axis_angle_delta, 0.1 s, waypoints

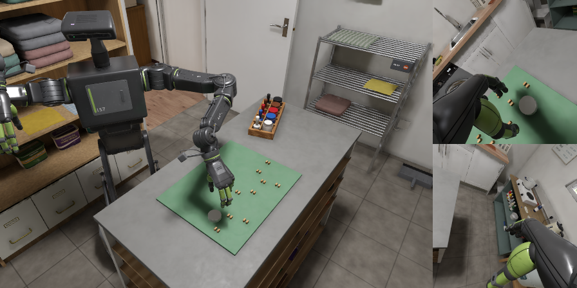R 412 -272 380, 0 0 -100, 100 0 0, 96, tips 15 -12 123, 21 106 124, 4 106 125, -13 107 122, -28 104 102. L 596 301 99, 0 0 -100, -97 -26 0, 67, tips 15 -6 124, 24 -88 126, 7 -87 126, -10 -40 66, -21 -39 60. Base. Camera 1272 53 908, -74 26 -62, 34 94 0

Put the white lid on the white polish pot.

right position: 0.0 0.0 0.0; rotation: 0.46 -0.89 -0.02 0.1
left position: 1.6 -1.6 -3.0; rotation: 0.29 -0.14 -0.95 1.1; gripper: 6.7; thumb: 0.0 0.0 0.0; middle: 0.0 0.0 0.0; ring: 0.0 0.0 0.0; little: 0.0 0.0 0.0
base: 0.0 0.0 0.0
